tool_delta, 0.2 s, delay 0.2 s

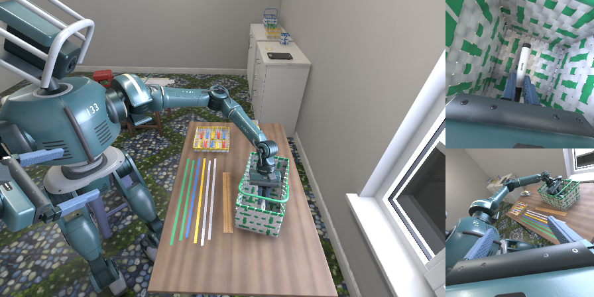R -293 331 326, 46 36 81, 72 38 -57, 110. L 165 719 570, -1 92 -40, -99 6 16, 16. Camera 770, 1 63 78, 100 -1 0

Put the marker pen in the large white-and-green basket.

R500500500 L497501532500500501486
